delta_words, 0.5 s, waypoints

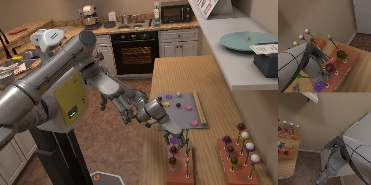R -124 429 576, 0 100 0, 81 0 -59, 104, tips 9 -10 133, 25 112 135, 7 113 135, -11 113 131. L 92 821 769, -2 100 4, -87 -4 49, 41, tips 14 -21 134, 26 -79 136, 6 -79 136, -11 -44 67. Base. Camera 1776, -6 53 85, 99 11 0

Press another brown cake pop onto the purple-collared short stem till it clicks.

R away 1t500500500i500500500 L left 26 up 28 away 143 tipaway 0 open 3t500500500i500498500m500498500r500501504 B500500500
